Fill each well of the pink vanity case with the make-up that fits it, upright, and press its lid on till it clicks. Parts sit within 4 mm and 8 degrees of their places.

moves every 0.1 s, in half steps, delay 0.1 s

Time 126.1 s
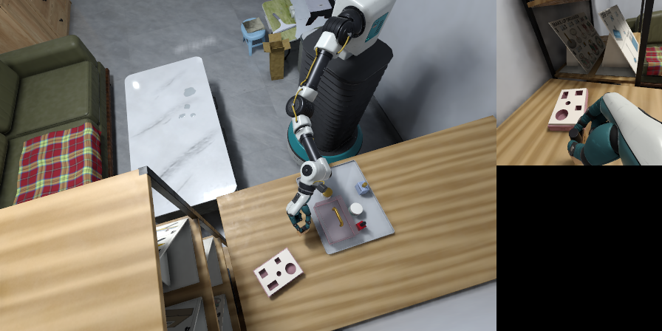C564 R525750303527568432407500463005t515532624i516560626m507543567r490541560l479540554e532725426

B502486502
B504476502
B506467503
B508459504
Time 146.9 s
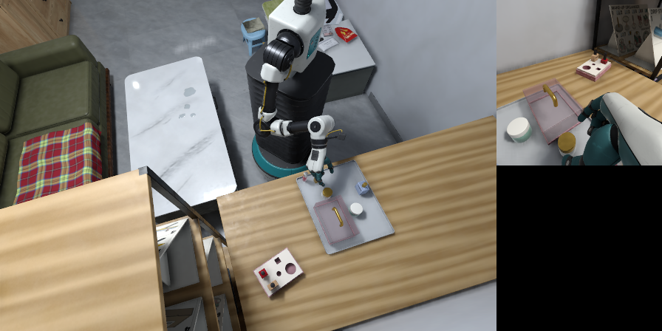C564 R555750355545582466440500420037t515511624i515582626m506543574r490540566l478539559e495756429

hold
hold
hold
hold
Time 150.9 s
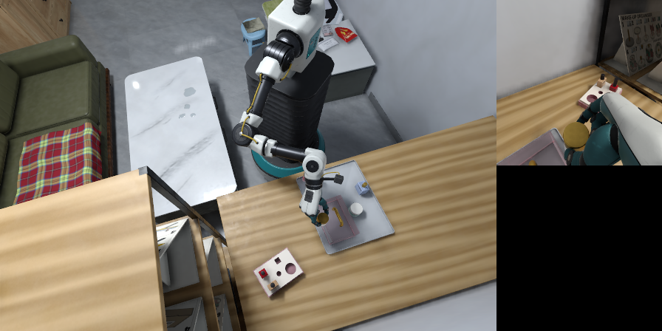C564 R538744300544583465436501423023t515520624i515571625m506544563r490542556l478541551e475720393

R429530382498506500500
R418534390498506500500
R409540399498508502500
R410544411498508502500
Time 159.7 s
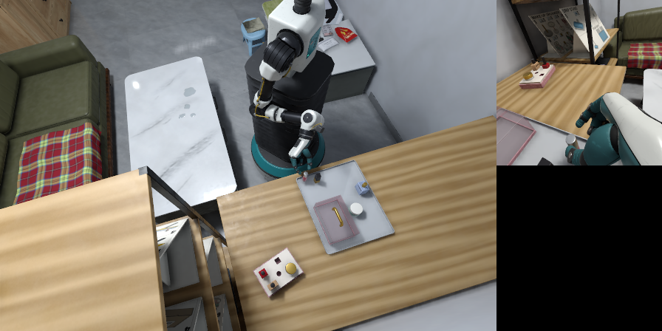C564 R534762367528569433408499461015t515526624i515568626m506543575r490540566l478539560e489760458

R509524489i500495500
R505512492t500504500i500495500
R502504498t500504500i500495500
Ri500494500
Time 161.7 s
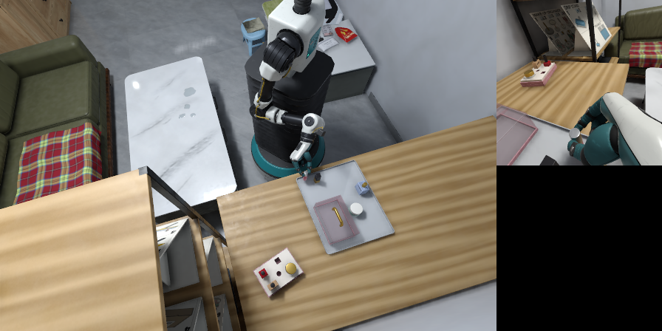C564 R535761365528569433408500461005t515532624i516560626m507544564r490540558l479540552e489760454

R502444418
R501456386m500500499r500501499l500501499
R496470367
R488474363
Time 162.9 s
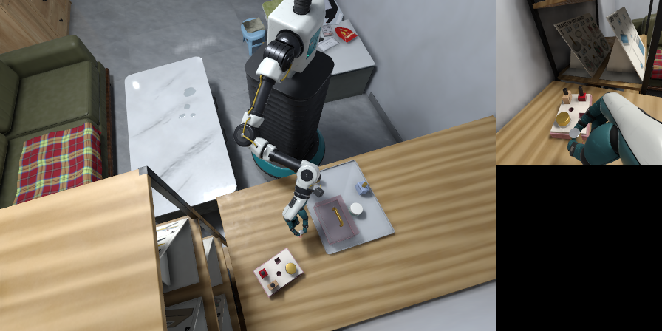C564 R516745289529569434408500460005t515532624i515560626m507545563r489543556l478542551e476724395

R424488386
R426494394
R435514409
R449536430
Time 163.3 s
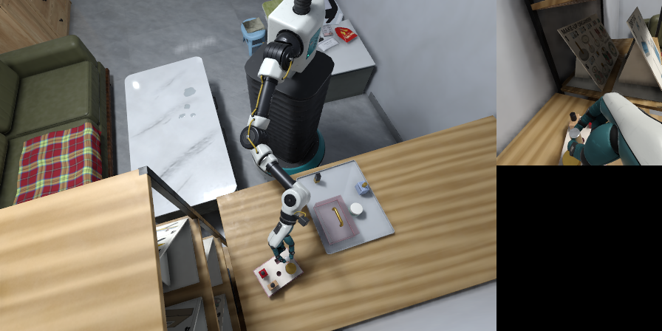C564 R503744270529569434408500460005t515532624i515560626m507545563r489543556l478542551e486722389

R467550457
R485552481
R498538498
R504520504
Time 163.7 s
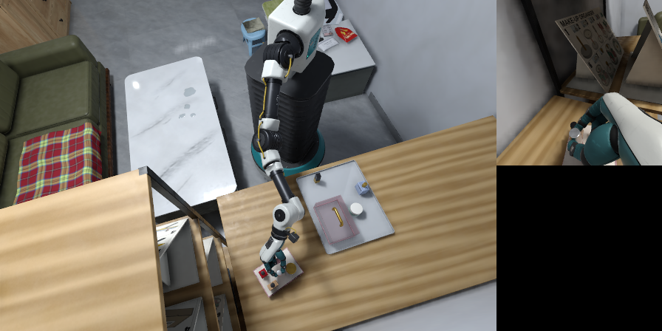C564 R498754263529569434408500460005t515532624i515560626m507545563r489543556l478542551e496722386

hold
hold
R502498506
hold
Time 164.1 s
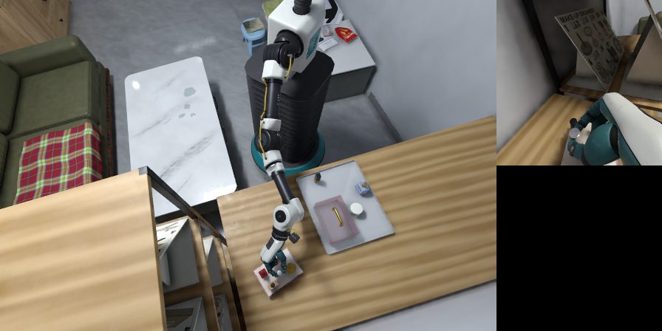C564 R499754263529569434408500460005t515532624i515560626m507545563r489543556l478542551e497723386

R499500508
R497502508
R497506508
R500508506
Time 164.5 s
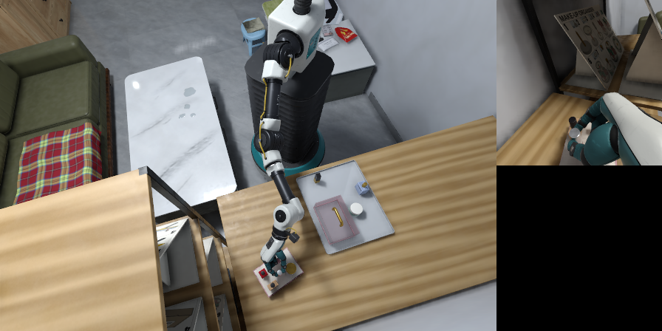C564 R499756264529569434408500460005t515532624i515560626m507545563r489543556l478542551e496723387

R500510506
R500508506
R500508506
R500508506
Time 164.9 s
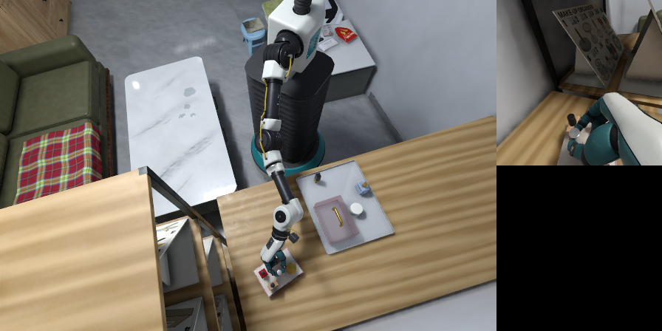C564 R499758264529569434408500460005t515532624i515560626m507545563r489543556l478542551e497724387

R500508504
R500506504
R500506504
R500506506
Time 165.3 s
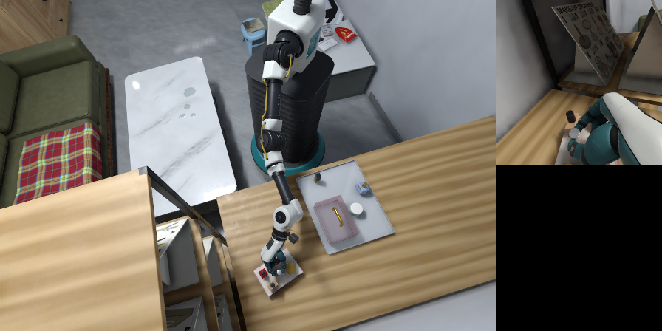C564 R499761264529569434408500460005t515532624i515560626m507545563r489543556l478542551e499724387

R500508506
R500508506
R500504504
hold
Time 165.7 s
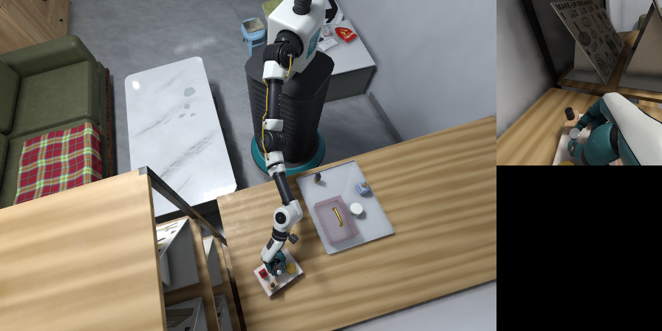C564 R499763264529569434408500460005t515532624i515560626m507545563r489543556l478542551e500725387

hold
hold
hold
hold
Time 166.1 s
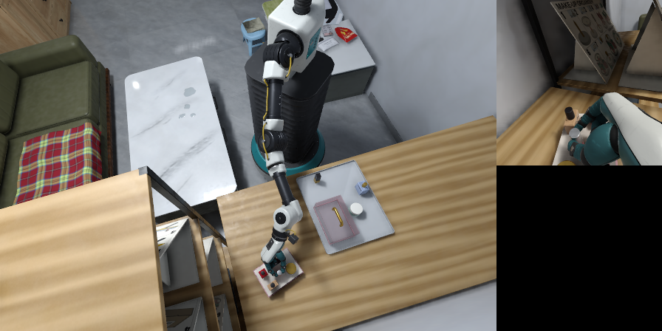C564 R499763264529569434408500460005t515532624i515560626m507545563r489543556l478542551e500725387

R497494508
hold
R497494508
hold
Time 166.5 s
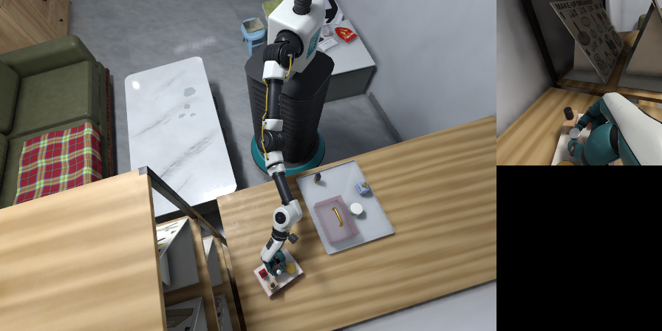C564 R498763265529569434408499460005t515532624i515560626m507545563r489543556l478542551e499725387

hold
hold
Rt501503499i501496499
Rt500499500i500501500
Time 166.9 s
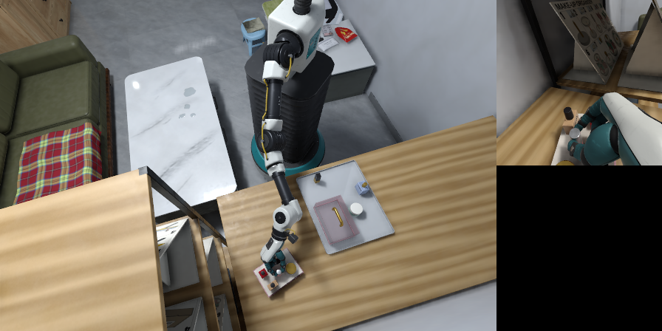C564 R498763265529569434408499460006t515532624i516560626m507545563r489543556l478542551e499725387

R500492504t500498500i500503500
R500488504t500496500i499505500
R500474506t500492500i499509499m500500502r500498502l500499502
R501458510t500495500m500500504r500499504l500499503
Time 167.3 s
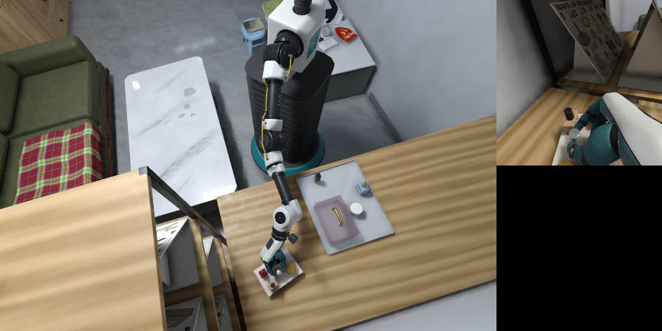C564 R498761265529569434408500460015t515526624i515567625m507545564r490542557l478541552e498725388

R512450527i500504500m500497506r500498507l501498506
R529450546t500498500i500503500m499498508l500499504
R547464574504498502500m499500507r500500504
R559476593504496502500i500501500r500500502l500500502
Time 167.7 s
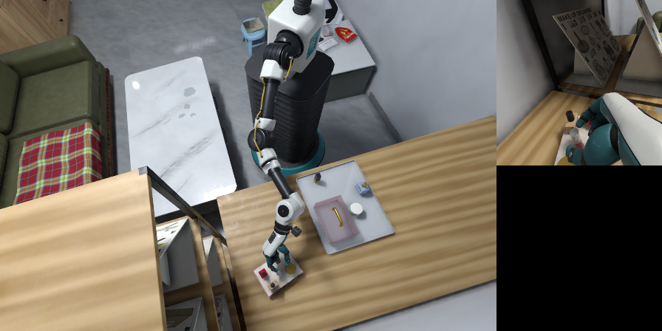C564 R505753274528570434409499459019t515523624i515572625m506543572r490541563l478540556e486725391

R564488605506496502500m500501502r500500502
R564494609m500500501
R560496613506498500500m500500501r500500502l501500501
R556498614506496500500
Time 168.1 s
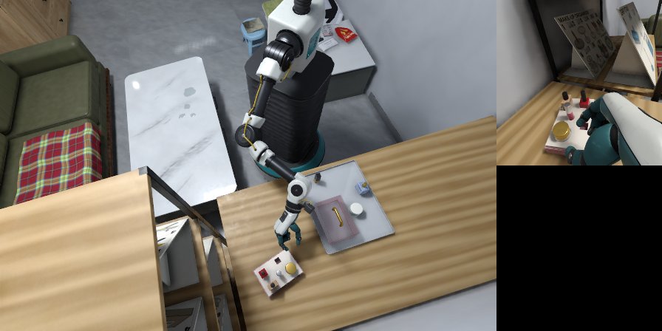C564 R516753293529572436409499458020t515523624i515572625m506543574r490541565l478540558e474725397

R551496616r500499501
R549498618504498502500l500499501
R547498616504498502500
R547498616
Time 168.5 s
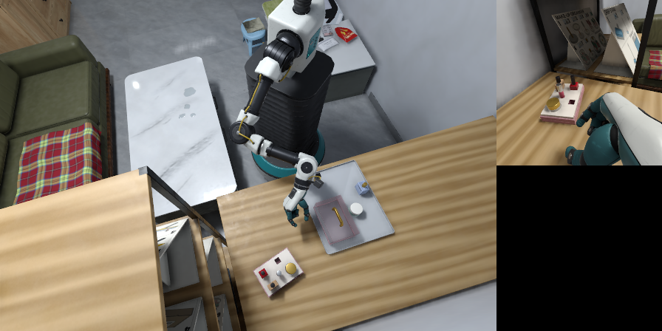C564 R526753318529574439410499456020t515523624i515572625m506543574r490540566l478539559e470728402

R547496616504498500500
R545496618504498500500
R545498618
R543500620502498502500
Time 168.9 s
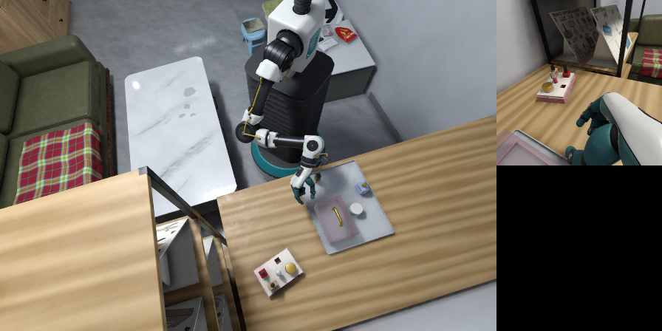C564 R533752338529575441411500455020t515523624i515572625m506543574r490540566l478539559e478744416

R543498616
R540496609504498502500
R533498589
R523498564
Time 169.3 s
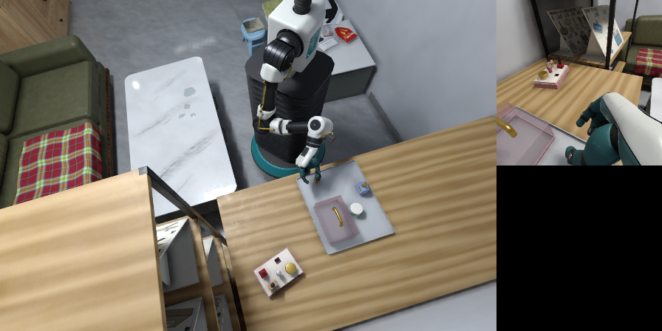C564 R541752358529577443411499454020t515523624i515572625m506543574r490540566l478539559e497760439

R513500535
R507498515
hold
hold
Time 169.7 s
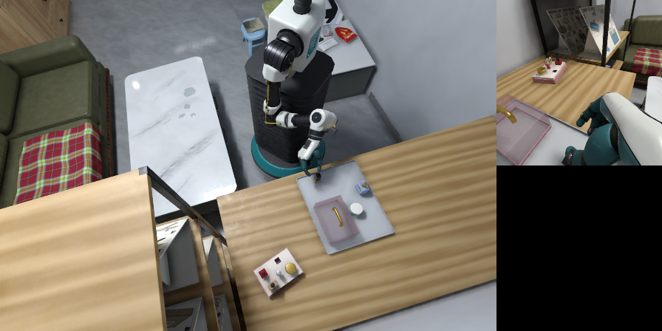C564 R542753363529577443411499454020t515523624i515572625m506543574r490540566l478539559e502762445

hold
hold
R504498500
hold
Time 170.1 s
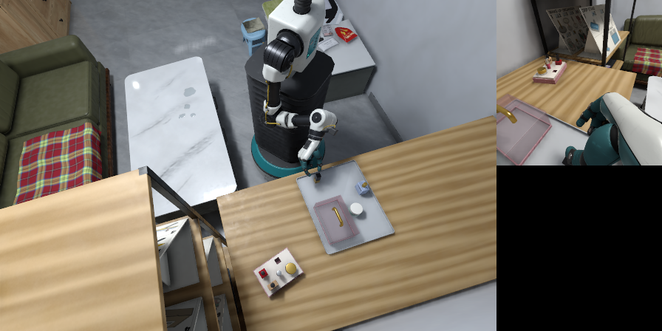C564 R543753362529577443411499454020t515523624i515572625m506543574r490540566l478539559e502762445

hold
hold
R508506505500508500500
R513518511500516500500
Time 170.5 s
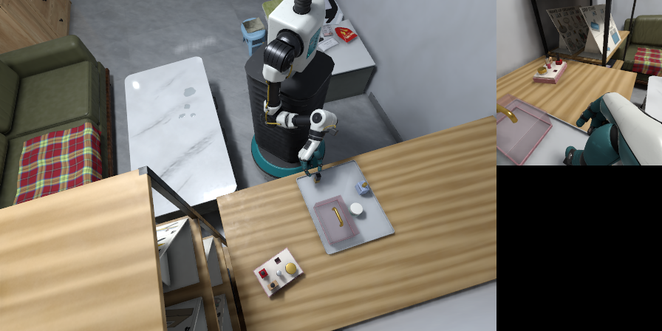C564 R543753362528577442411499455020t515523624i515572625m506543574r490540566l478539559e504762446

R523532516500526498500
R529540518500530500500
R529542514500528500500
R521542508500522500500t500504500i500495500
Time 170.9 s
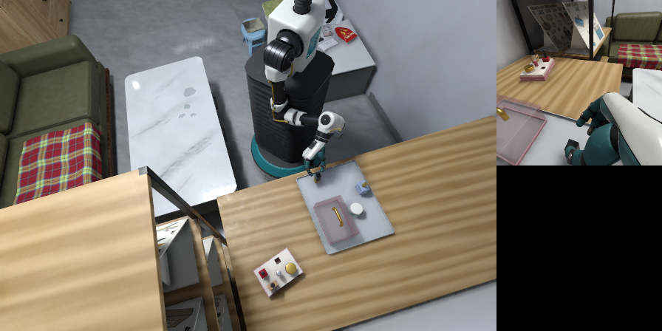C564 R548761365518577438404500472020t515523624i515572625m506543574r490540566l478539559e516763452

R512536495
R507530488i500495500
R503516492t500503500i500495500
R500504498t500503500i500495500
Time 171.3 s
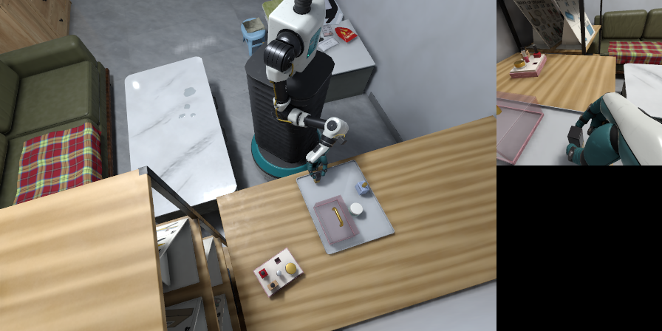C564 R549767363515576437403500477012t515527624i515566626m506543574r490540566l478539559e517762452

Ri500495500
Rt500503500i501495500
Rt500503500i501495500
Rt500499500i500498500
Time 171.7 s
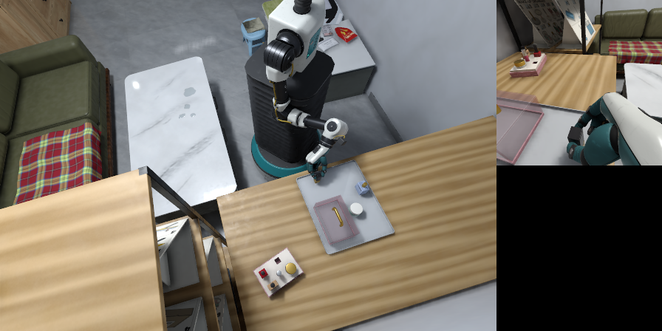C564 R549767363515577437403500477008t515529624i516561626m506543574r490540566l478539559e517762452

Rt500504499i500495498
Rt501509497i501490496m500500497r500500497l501501498
Rt501514497i502488496
Rt501513497m500500497l501501497
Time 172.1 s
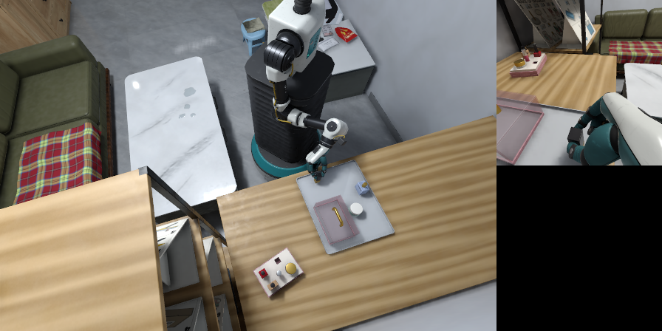C564 R549767363515577437403500477007t515529624i516560625m506544572r490540564l479540558e517762452

Rm500500497r500500497l501500498
Rm500500497l501500498
Rm500500497r500500497l500500498
hold
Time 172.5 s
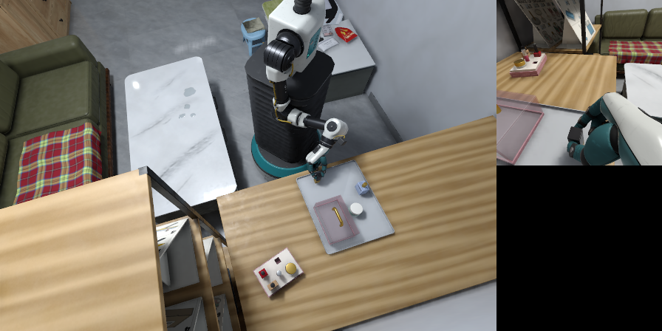C564 R549767363515577437403500477007t515530624i516560625m506544569r490540561l479540555e517762452

Rm500500497r500501497l500500498
R500488502
R500470502m500500497r500501497l500501498
R496444496
